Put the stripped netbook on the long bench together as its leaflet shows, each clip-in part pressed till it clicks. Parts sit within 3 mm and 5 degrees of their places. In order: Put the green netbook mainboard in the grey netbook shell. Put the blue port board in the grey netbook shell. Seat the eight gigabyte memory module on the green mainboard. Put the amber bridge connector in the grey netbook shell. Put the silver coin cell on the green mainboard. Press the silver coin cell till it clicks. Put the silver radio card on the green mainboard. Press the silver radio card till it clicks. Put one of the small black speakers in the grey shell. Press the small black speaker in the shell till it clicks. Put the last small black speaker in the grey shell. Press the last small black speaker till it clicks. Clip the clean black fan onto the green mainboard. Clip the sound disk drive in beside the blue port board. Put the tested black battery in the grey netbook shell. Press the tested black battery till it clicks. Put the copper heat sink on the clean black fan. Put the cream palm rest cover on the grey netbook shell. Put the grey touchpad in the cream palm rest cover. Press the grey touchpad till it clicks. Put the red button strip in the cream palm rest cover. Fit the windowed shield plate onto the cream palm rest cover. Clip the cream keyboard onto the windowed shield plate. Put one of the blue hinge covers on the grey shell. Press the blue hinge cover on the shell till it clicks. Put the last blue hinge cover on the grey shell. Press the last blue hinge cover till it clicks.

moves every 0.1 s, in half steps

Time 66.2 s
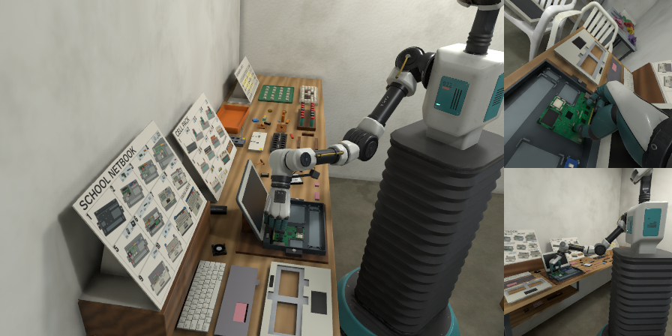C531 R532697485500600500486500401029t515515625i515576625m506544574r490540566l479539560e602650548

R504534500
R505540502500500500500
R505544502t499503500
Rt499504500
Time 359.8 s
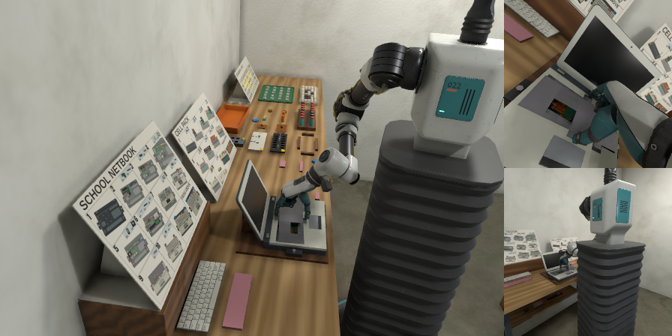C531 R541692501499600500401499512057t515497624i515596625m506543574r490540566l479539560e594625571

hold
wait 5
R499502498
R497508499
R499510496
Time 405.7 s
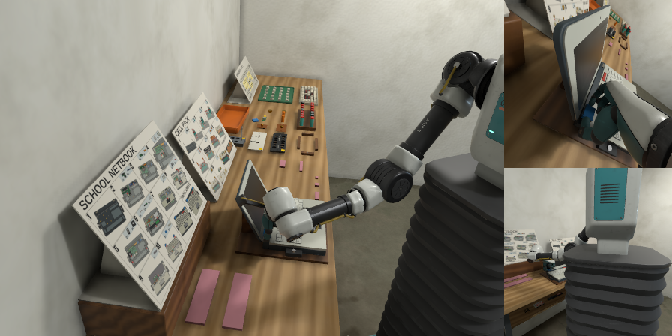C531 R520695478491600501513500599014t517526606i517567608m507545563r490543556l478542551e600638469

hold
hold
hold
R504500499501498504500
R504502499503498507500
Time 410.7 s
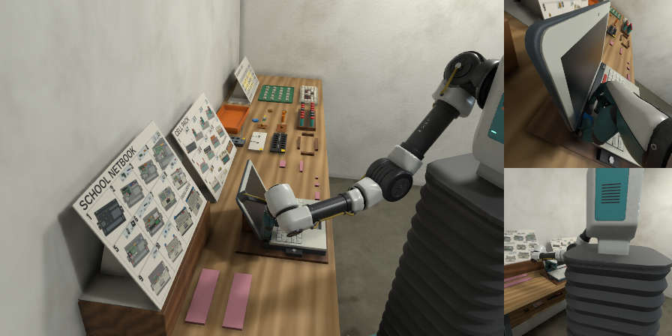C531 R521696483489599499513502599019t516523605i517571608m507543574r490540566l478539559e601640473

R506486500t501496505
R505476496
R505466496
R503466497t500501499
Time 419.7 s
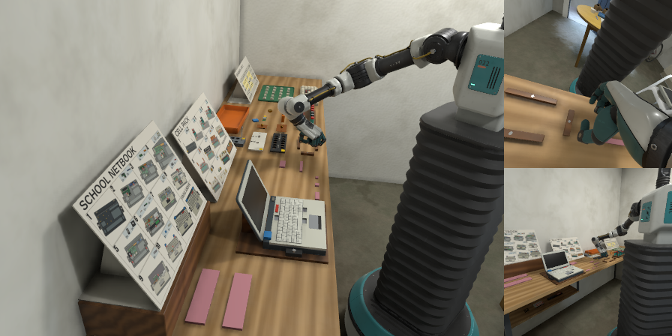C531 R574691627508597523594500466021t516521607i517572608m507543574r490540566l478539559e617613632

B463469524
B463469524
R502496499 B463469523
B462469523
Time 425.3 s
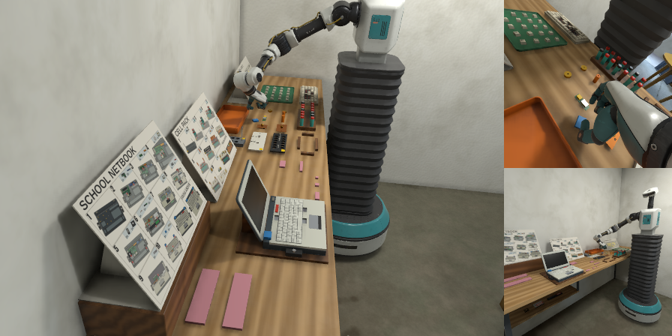C531 R516691727492597523594500533021t516521607i517572608m507543574r490540566l478539559e545613758

hold
R500514496
R495534493
R495556493
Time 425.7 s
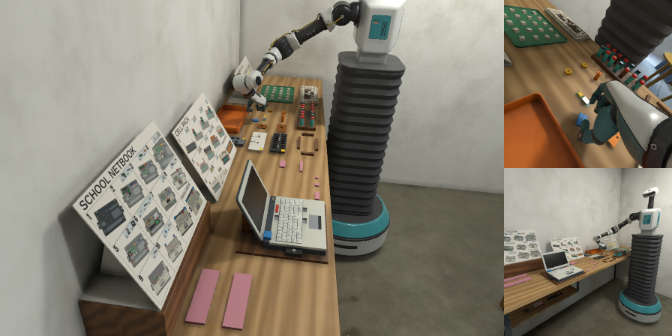C531 R515695726492597523594500533021t516521607i517572608m507543574r490540566l478539559e547617756

R497562493500498500500
R502558495
R503542497
R504522500
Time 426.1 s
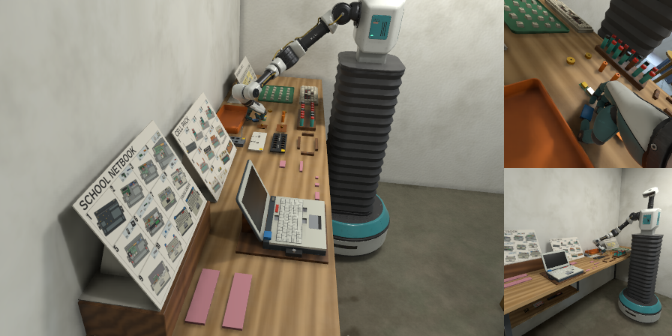C531 R514706725492597523594500534021t516521607i517572608m507543574r490540566l478539559e554626745

hold
hold
R503496501
hold
hold
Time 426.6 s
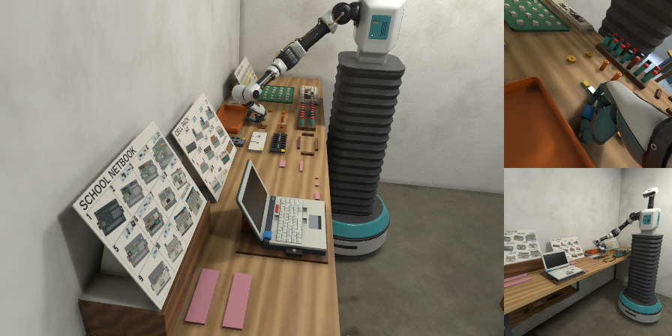C531 R514706725492597523594500534021t516521607i517572608m507543574r490540566l478539559e555626743

Rt501505500i501494500
hold
R503494503i501494500
Rt500502500i500496500
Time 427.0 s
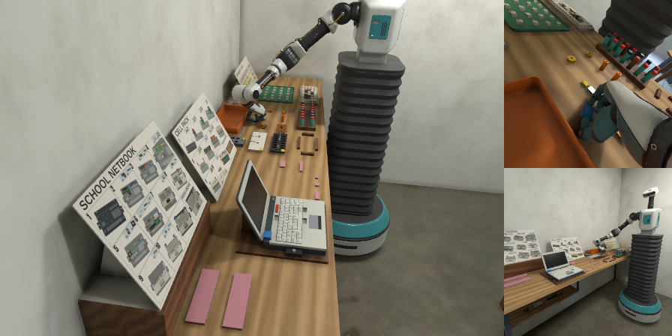C531 R514706725492597523594500534015t517525607i517567609m507543574r490540566l478539559e554626744

Rt499500499i500497498
Rt500503498i501495497m500500497r500500497l501500498
Rt500506497i501493496
Rm500500497r500500497l501500497
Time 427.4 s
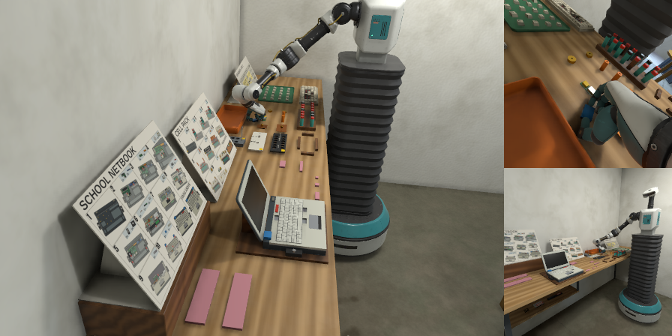C531 R514706725492597523594500534014t517525607i517566608m507543571r490540564l479539558e554626744

Rt500508497i501491497m500500497r500500497
Rm500500497l501500498
R504496500m500500497r500500497l500500498
hold
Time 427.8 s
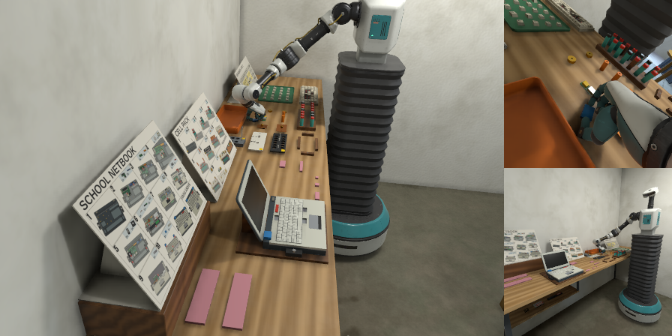C531 R514706725492597523594500534014t517526607i517566608m507543568r490540561l479539555e554626744

R506494500i502490496m500500497r500501497l500500498
hold
Rm500500497r500501498l500501498
hold
Rm500501498r499501498
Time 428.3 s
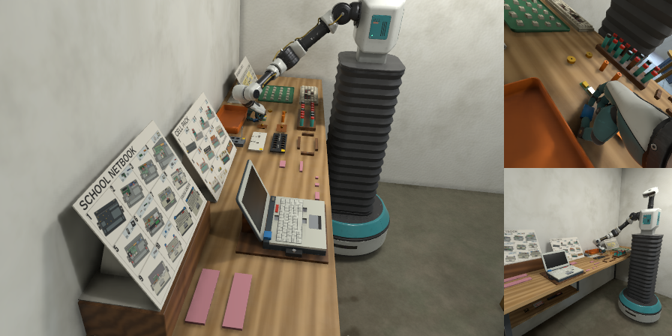C531 R515706725492597523594500534014t517526607i518566608m507543564r490541557l479540552e554626745

R502484499
R502466499m500501499r500501499l500501499
R505438496500504500500
R512412487500512500500
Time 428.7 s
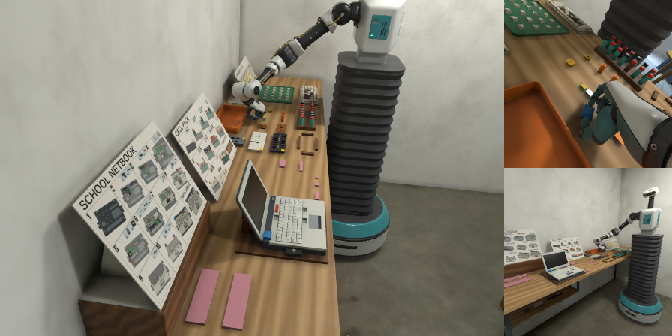C531 R515703725491597523594500534014t517526607i518566608m507545563r490542556l478541551e552623749

R526412467499530498500
R544442441499550498500
R558476421499566498500
R564492408499572498500
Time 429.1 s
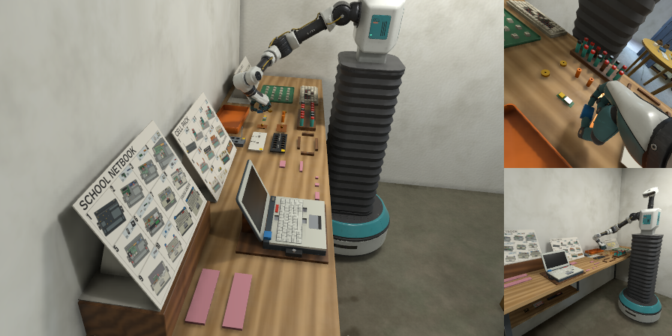C531 R522690716498597524600500507014t517526607i518566608m507545563r490542556l478541551e546615754

R562494409499572498500
R561496411500572500500
R562496413500574500500
R561496411500574500500
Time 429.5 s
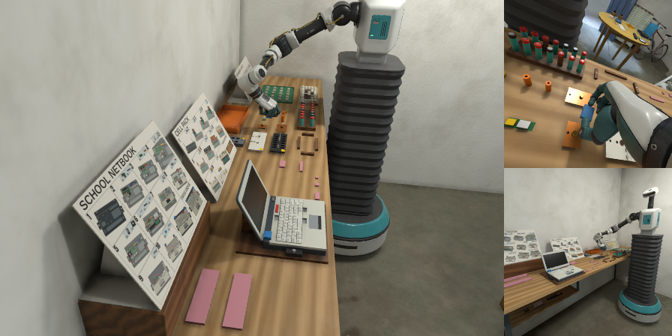C531 R533690699509597523592501461014t517526607i518566608m507545563r490542556l478541551e546614755

R562496413497574499500
R563496412497574499500
R563498412498574501500
R563498410498574501500
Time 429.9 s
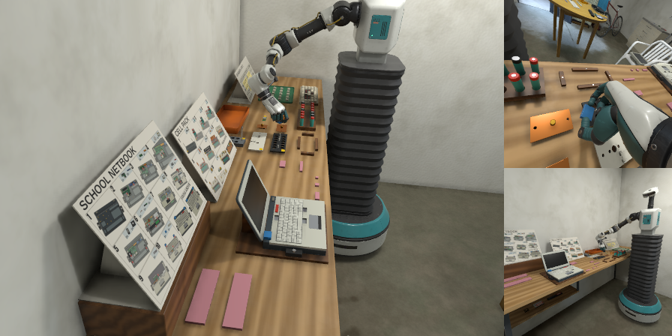C531 R545690682519597517565501424014t517526607i518566608m507545563r490542556l478541551e546614760

R563498410498572501500
R563498412498572501500
R563498412498572501500
R565496412498574501500
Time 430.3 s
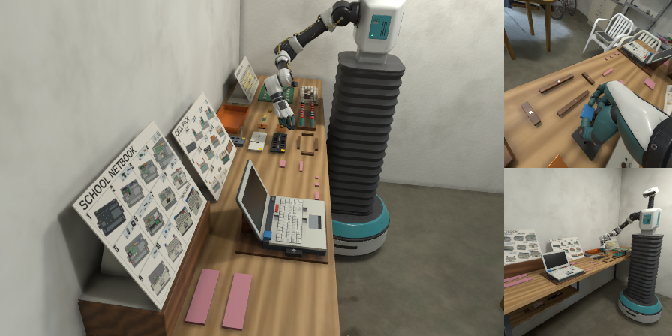C531 R557690666524597507524501403014t517526607i518566608m507545563r490542556l478541551e555625762

R563494412498574501500
R560496416499574503500
R543496431499574503500
R518498457501574502500
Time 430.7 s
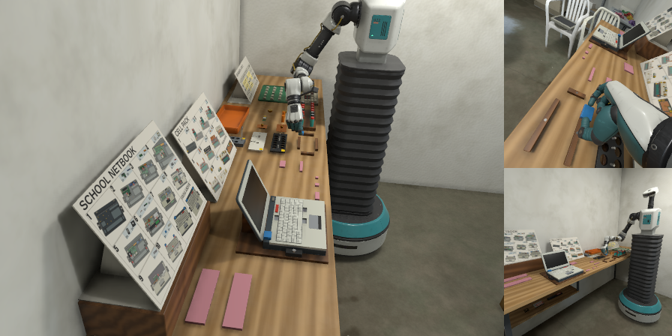C531 R566689652525597496483501401014t517526607i518566608m507545563r490542556l478541551e578645755

R490498485501572502500
R472498504501572502500
R464498513501572502500
R461498517501574502500
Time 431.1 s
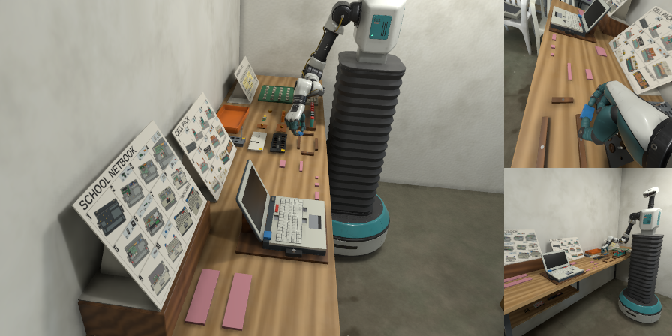C531 R564689649521597486440501420014t517526607i518566608m507545563r490542556l478541551e590649753

R463500516501574502500
R463498514501574502500
R463498514501572502500
R463498514501572502500
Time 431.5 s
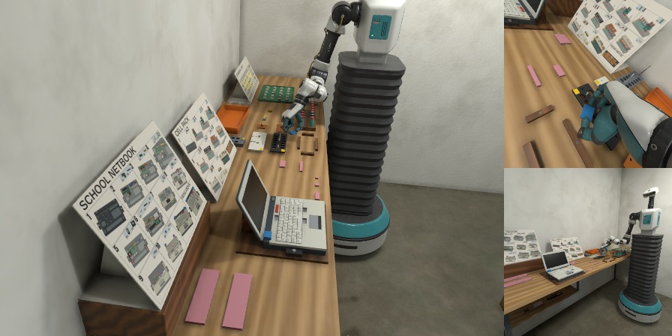C531 R555689652511597477408501461014t517526607i518566608m507545563r490542556l478541551e596651750

R463498514503572501500
R463498514503574501500
R462498512503574501500
R464498513503572501500
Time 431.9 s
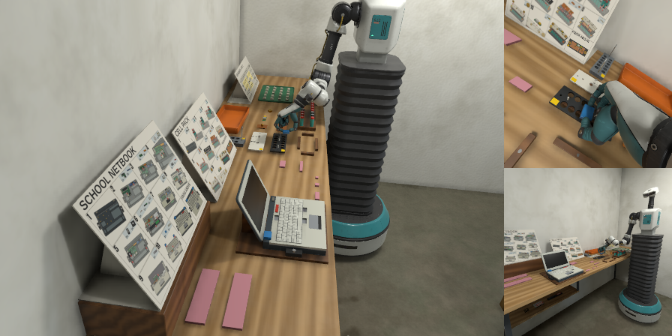C531 R548689655500597475400502507014t517526607i518566609m507545563r490542556l478541551e598652741

R464496511503572501500
R463496514503572501500
R464496511501572502500
R463496514501572502500
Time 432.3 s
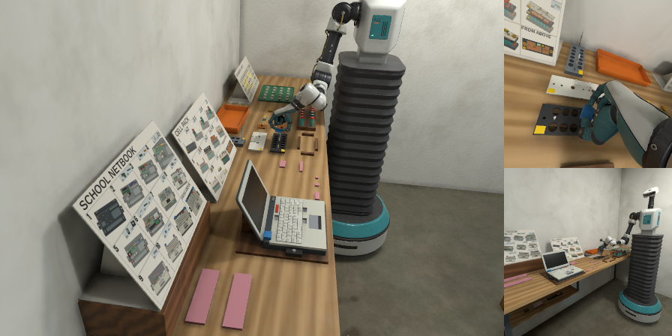C531 R540689657488597479414501551014t517526607i518566609m507545563r490542556l478541551e596649729

R466496511501566502500
R472496510502556499500
R481496507502540499500
R491496505
